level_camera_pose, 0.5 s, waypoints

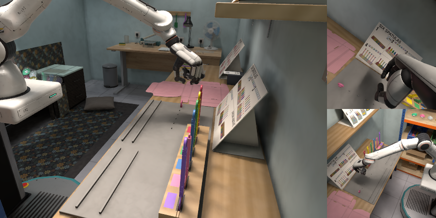R 120 335 1007, -4 100 0, 96 4 -27, 7, tips 24 46 155, 25 87 156, 9 62 105, -14 57 94, -30 55 85. Base. Camera 1315, 1 42 91, 100 -3 0
R530584502496600500596504473007t500500500i500500500m500500500r500500500l500500500 B500500500

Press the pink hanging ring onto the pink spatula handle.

R527611532500600500597500476007i500499501l500501500
